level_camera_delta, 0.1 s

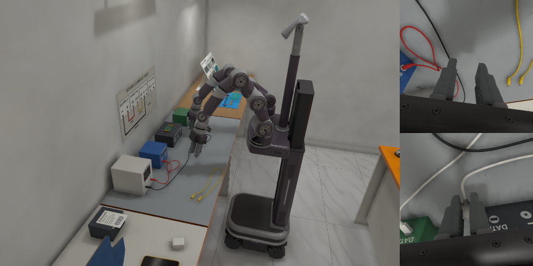R -40 1006 1815, -17 98 4, -25 0 -97, 15. L -14 940 1399, -21 96 -18, 65 0 -76, 31. Base. Camera 1869, 1 50 87, 100 -2 0

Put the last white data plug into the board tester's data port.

R496504493500500500485 L500500500 B500500500
